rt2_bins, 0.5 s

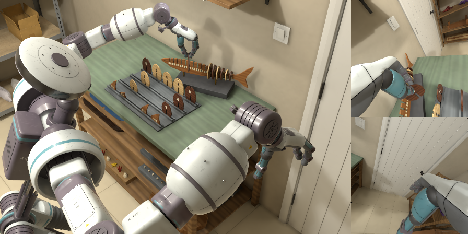R 616 -560 516, 0 0 -100, 100 0 0, 119, tips 21 -14 152, 30 130 154, 6 130 155. L 810 445 263, 4 -3 -100, -88 46 -5, 0, tips 22 -48 154, 29 -69 154, 5 -68 155. Base. Camera 57 -1144 1360, 29 70 -65, 91 -41 -3

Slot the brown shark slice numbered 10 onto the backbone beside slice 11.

0 128 128 128 128 128 128 0 128 128 128 128 128 128 128 128 128 193 139 130 129 127 67 255 128 128 128 128 128 128 128 128 128 128 128 128
